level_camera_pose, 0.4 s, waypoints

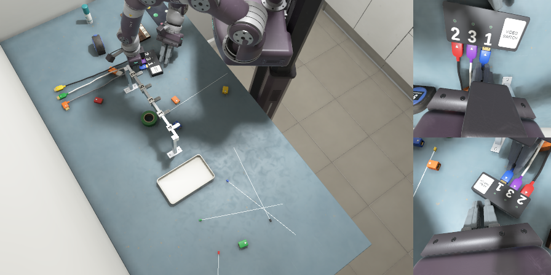R -110 1270 894, -26 76 -60, -92 1 40, 14. L -226 1275 849, -1 100 0, 36 0 -93, 6. Base. Camera 1292, 5 92 39, 100 -5 0
R473818473474576440408501540014 L443819462499600500536500407006 B500500500

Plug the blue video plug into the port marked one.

R472818473474576440408500540014 L445819463500600500536500407000
